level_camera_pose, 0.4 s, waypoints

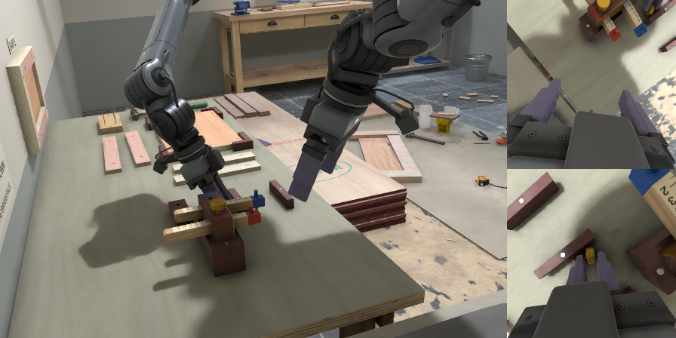R -89 456 904, 41 91 -6, -15 0 -99, 21. L 72 291 659, -32 93 17, 47 0 88, 94. Base. Camera 482, -2 38 92, 100 6 0
R478614476541591494485500401021 L518573415468593517547500588094 B500500500

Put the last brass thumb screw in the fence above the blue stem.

R478614476541591494485500401000
